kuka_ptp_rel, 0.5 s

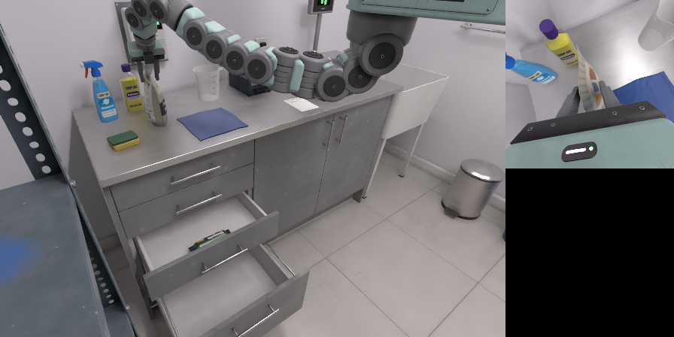R joints -31 32 7 6 -20 -34 36, 863 159 1101, 40 -21 -89, -46 -89 0, 44. Torso joints 230. Base. Camera -95 810 1457, 47 -66 -58, -81 -59 2

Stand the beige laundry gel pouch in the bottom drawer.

PTP_REL {A1 0.12, A2 -0.03, A3 -0.01, A4 -0.17, A5 0.08, A6 0.24, A7 0.22}
GRIP(3.7)
